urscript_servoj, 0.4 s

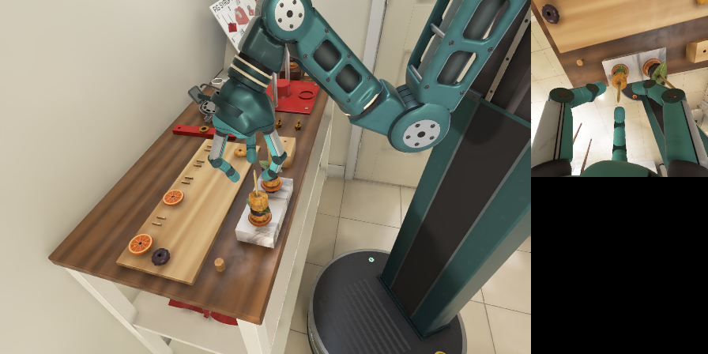R joints 23 3 133 21 -100 157, 392 -87 1014, 1 0 -100, -98 -19 -1, 45, tips 0 -32 152, 27 15 153, -26 15 152. Torso joints 783. Base. Camera 478 296 1356, -20 -70 -69, -94 34 -7
servoj([0.3942, 0.0576, 2.3189, 0.3695, -1.7430, 2.7412])
rq_move(177)
set_thumb([0.000, -0.032, 0.152])
set_index([0.027, 0.015, 0.153])
set_middle([-0.026, 0.015, 0.152])
set_torso([0.783])
set_base([0.000, 0.000, 0.0000])

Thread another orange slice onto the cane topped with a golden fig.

servoj([0.4666, 0.2576, 2.0747, 0.4100, -1.7260, 2.6775])
rq_move(123)
set_thumb([0.000, -0.047, 0.152])
set_index([0.041, 0.023, 0.153])
set_middle([-0.040, 0.023, 0.152])
set_base([0.000, 0.000, 0.0001])
